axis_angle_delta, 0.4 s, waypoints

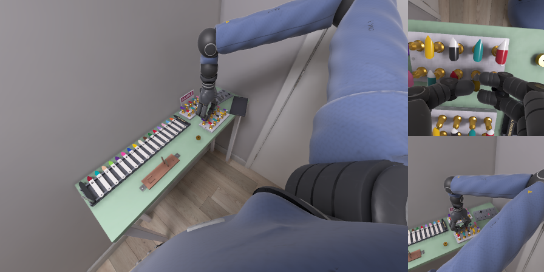R 650 -302 53, 0 0 -100, -46 89 1, 5, tips 0 -14 159, 15 13 160, -15 13 160. Base. Camera 126 -39 573, 58 -27 -77, -42 -91 0

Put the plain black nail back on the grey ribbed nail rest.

position: 0.0 0.1 2.2; rotation: 0.17 -0.16 -0.97 0.1; gripper: 0.3; thumb: 0.0 0.0 0.0; index: 0.0 -0.1 0.0; middle: 0.0 -0.1 0.0
base: 0.0 0.0 0.0
